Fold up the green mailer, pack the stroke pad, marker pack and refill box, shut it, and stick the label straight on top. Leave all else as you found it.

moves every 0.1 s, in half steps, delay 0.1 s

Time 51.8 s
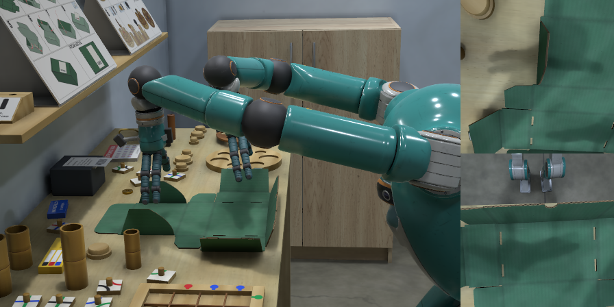C517 R503631645525597494492496400126t500403630i512596633m488596633e523591714 L455633619507600500507500600126t500598629i512404633m488403632e511587577

Rt500513509i500489507m500489507 L500506500501500498500t500488510i500512508m500513508
Rt500512508i500489507m500489507 L500506500t500489508i500512508m500511508
Rt500511507i500488508m500488508 L500504500t500489508i500512508m500512508
Rt500509506i500488507m500488507 L500504500t500488507i500512507m500511507
Rt500509504i500489505m500489505 L500504500t500489505i500512504m500513505
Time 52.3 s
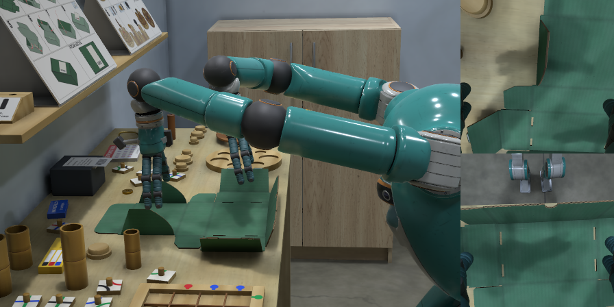C517 R503631645525597494492496400126t500419642i512581643m488581643e523591714 L455634619508600500507500600126t500582641i512420643m488419642e511587577

R500502500t500508503i500488503m500488503 L500506500498500499500t500490503i500512502m500512503
R500510500t500507501i500490501m500490501 Lt500493502i500512501m500510502
R500520500t500505501i500487501m500487501 L500504500501500498500t500496500i500512500m500513500
R500524500t500504500i500490500m500490500 L498504499t500496500i500512500m500512500
R500526500t500509500i500495500m500495500 L498506499t500493500i500511500m500512500
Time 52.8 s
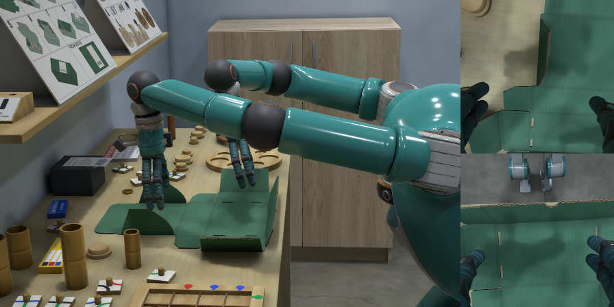C517 R503635645525597494492496400114t500431646i512562647m488562647e523592714 L455636619509600500507500600112t500569646i512441647m488439647e511588578

R500526500t500508500i500501500m500501500e499508504 L500506500t500490500i500512500m500512500
R500524500t500506502i500495501m500495501e500506504 Lt500490500i500512500m500512500
R500522500t500499500i500498500m500498500e500508504 L500504500t500491500i500512500m500512500
R500524500t500502500 L500504500499500497500t500491500i500512500m500512500
R500524500 L500504500t500491499i500512500m500512500
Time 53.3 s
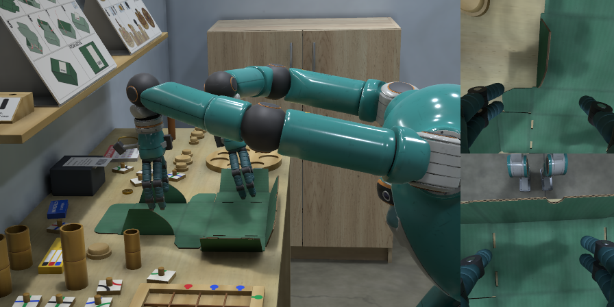C517 R503641645525597494492496400103t500437646i512558647m488558647e523595715 L455637619509600499507500600082t500556646i512457647m488456646e511589578

R500526500t500512501i500492501m500492501 L500506500t500491499i500512500m500512500
R500524500t500502500i500501500m500501500 L500506500t500490500i500512500m500512500
R500524500t500504500i500496500m500496500 L500506500t500490500i500512500m500512500
R500524500t500496499i500504499m500504499 L500506500t500490500i500505500m500506500
R500524500 Lt500488500i500505500m500505500
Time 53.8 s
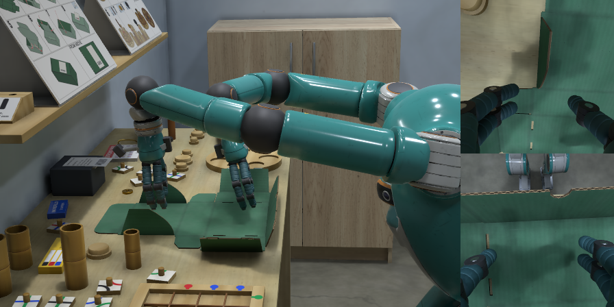C517 R503648645525597494492496400094t500443646i512555647m488555647e522599715 L455638619510600499507500600051t500541645i512474647m488472647e511590578

R500514500 L500504500501500498500t500488500m500504500
R500504500 L500506500t500488500
Lt500498499i500503499
Lt500491498i500509498m500509498
Lt500498500i500501500m500501500
